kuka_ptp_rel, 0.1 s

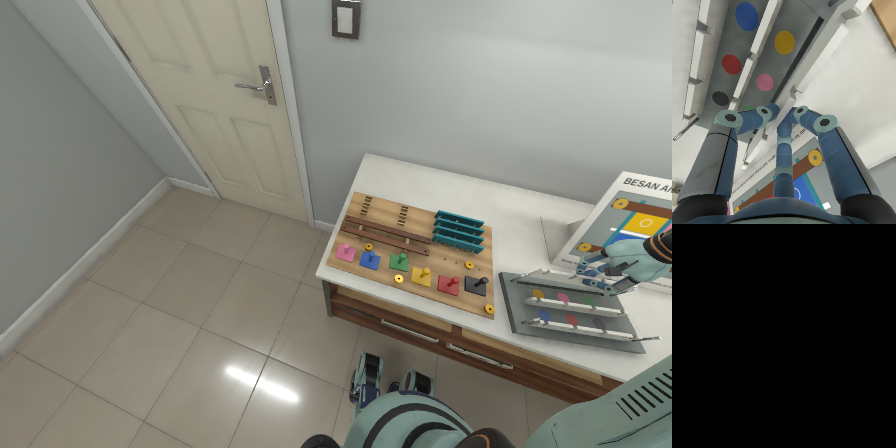R joints 36 35 84 9 56 -51, 444 -318 908, -1 5 -100, 98 18 0, 2, tips 0 -14 146, 4 4 146, -6 4 145. Torso joints 239. Base. Head 19 58. Camera 40 232 1473, 51 18 -84, 33 -94 0

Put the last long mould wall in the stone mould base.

PTP_REL {A1 -0.01, A2 0.73, A3 0.12, A4 0.11, A5 -0.85, A6 -0.16}
GRIP(19.0)
